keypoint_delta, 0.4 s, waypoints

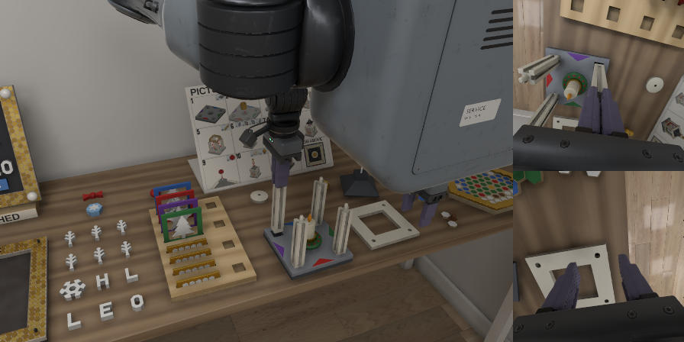R 407 683 847, 0 100 0, 38 0 -92, 56. L 62 565 816, 0 100 0, -38 0 92, 7. Base. Camera 749, 1 55 83, 100 -2 0

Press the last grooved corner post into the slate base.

R500500500499500504502500495 L500514500503501494498501506 B500500500
